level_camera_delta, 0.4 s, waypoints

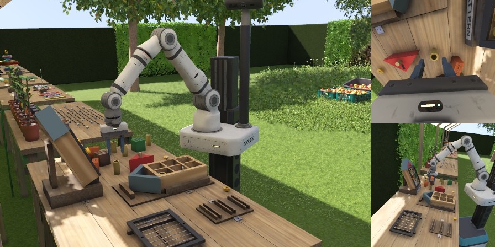R -315 484 1433, 1 100 1, -92 1 -40, 45. Base. Camera 594, -1 25 97, 100 2 0

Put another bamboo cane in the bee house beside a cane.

R496544503500500500500 B500500500
